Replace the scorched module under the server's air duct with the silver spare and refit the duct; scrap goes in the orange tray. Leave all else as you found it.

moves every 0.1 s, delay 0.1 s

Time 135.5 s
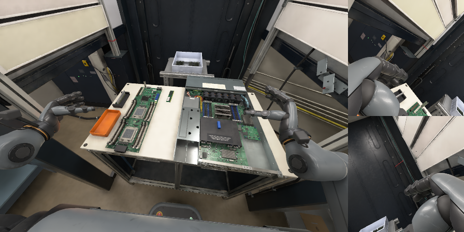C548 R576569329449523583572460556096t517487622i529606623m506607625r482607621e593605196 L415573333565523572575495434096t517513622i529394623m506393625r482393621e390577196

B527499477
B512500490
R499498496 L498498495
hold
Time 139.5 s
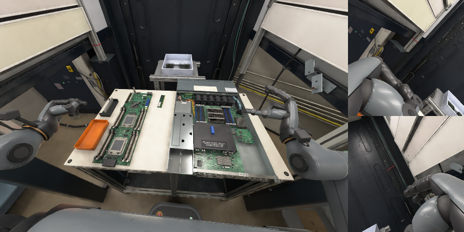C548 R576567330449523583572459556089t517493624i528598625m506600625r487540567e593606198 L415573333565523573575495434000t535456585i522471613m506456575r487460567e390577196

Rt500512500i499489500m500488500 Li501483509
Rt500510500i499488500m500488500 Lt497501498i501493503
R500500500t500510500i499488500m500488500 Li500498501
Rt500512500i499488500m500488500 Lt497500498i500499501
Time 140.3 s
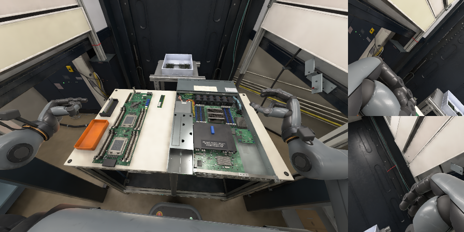C548 R576566329449523583572459556035t517519624i526570625m506570625r487540567e593606198 L415573333565523573575495434000t526458581i523453623m506456575r487460567e390577196

Rt500503499i500496499m500497499
R499499500t501515496i499489498m500490497r500500498
R497498500500499501500t500503500i500499500m500498500r500500501 Li500501500
R494496499501497503500t500510498i500497499m500497499r500500499
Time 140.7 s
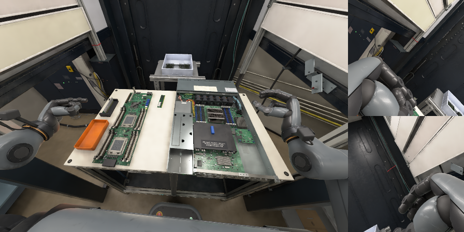C548 R576566329448523582572460557016t518531622i525562624m506563623r487540566e593606198 L415573333565523573575495434000t524457581i523453623m506456575r487460567e390577196

R492495499501496504500t499496502i500505501m500504502r500500501 Lt499499500i500500501
R489493498501495505500e502500502
R487491497502493507500e502500503
R485489496502492508500t500498500e504499503
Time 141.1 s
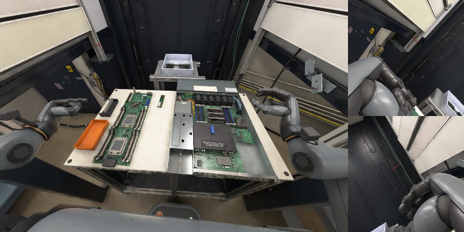C548 R571562328440516578570464561023t517527624i525567625m506567625r487540567e594606199 L415573333565523573575495434000t524457581i523453624m506456575r487460567e390577196

R484486496502491509500e505498504
R483484494502490511500e506497504
R482484493502489512500e507497504
R482482492502488513500e507497505
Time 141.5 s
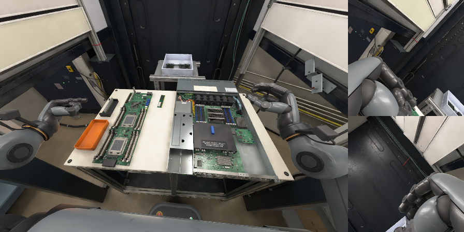C548 R563555325427504569566474571024t517527623i525567625m506567625r487540567e597605201 L415573333565523573575495434000t524457581i523453624m506456575r487460567e390577196

R483479492501488515500e508496505
R485478491501487516500e508495506
R487477490501486517500e508496506
R489477491500486519500e508496506
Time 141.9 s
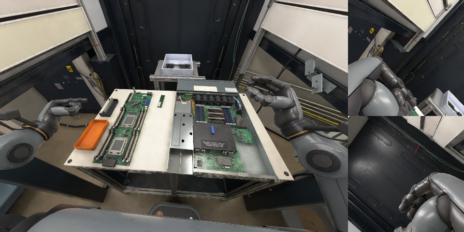C548 R556545321417484553555488583024t517527623i525567625m506567625r487540567e600603203 L415573333565523573575495434000t524457581i523453624m506456575r487460567e390577196

R492476491499487520500e508496507
R495476492498487521500e508496507
R498477494497486521500e508496508
R502479497496486522500e508496508
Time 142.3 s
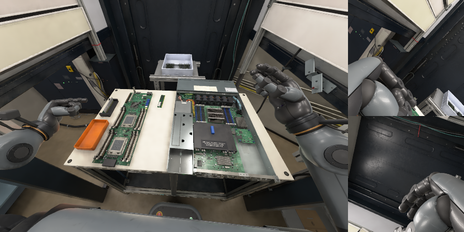C548 R553534317417459536538505592024t517527623i525567625m506567625r487540567e604601206 L415573333565523573575495434000t524457581i523453624m506456575r487460567e391577196

R506482501494487524500e508496508
R508485504492487524500e508495508
R509488507490488524500e508494508
R511492511489488524500e509493508
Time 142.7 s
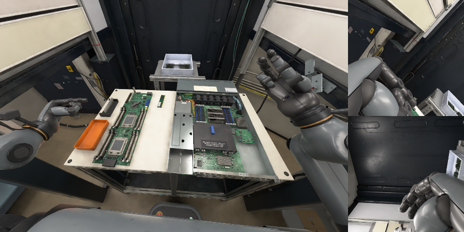C548 R557526318430434528513526596024t517527623i525567625m506567625r487540567e608598210 L415573333565523573575495434000t524457581i523453624m506456575r487460567e390577196

R512497515487489525500e509492508
R512502519484490525500e509492509
R511505522483490524500e510491510
R511509525481490524500
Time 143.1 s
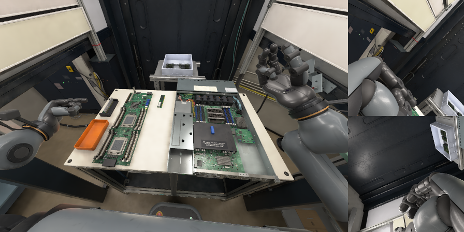C548 R563526326453419534483547587024t517527623i525567625m506567625r487540567e613594214 L415573333565523573575495434000t524457581i523453624m506456575r487460567e390577196

R509514527479491524500
R508517528477492524500
R505519527475492523500e510487511
R501522525474492522500e509487512
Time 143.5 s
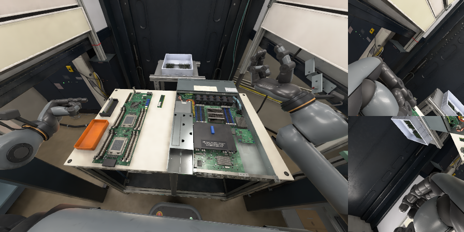C548 R568533340477422558453561564024t517527623i525567625m506567625r487540567e617590219 L415573333565523573575495434000t524457581i523453624m506456575r487460567e390577196

R495525523473491521500e510486513
R492526520472492520500e510485514
R489528515471492518500e509485513
R485529510471492517500e509484512
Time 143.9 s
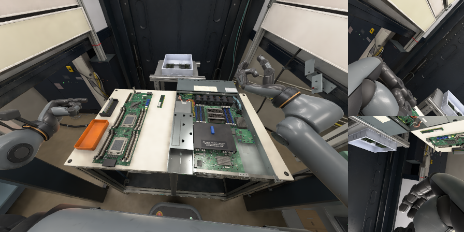C548 R565546349488447584427562529024t517527623i525567625m506567625r487540567e621584225 L415573333565523573575495434000t524457581i523453624m506456575r487460567e390577196

R481529505470491516500e508484513
R480529499470491515500e507483511
R479529493469492514500e507483509
R479529488467493513500e506485510
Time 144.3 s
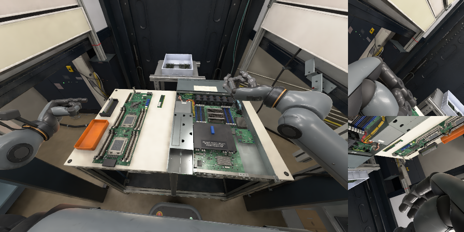C548 R556561350485486598412548493024t517527623i525567625m506567625r487540567e624578229 L415573333565523573575495434000t524457581i523453624m506456575r487460567e391577196

R480529483465494513500
R483529476461497514500
R490526473460501514500e501497504
R497521474464504512500e499503502
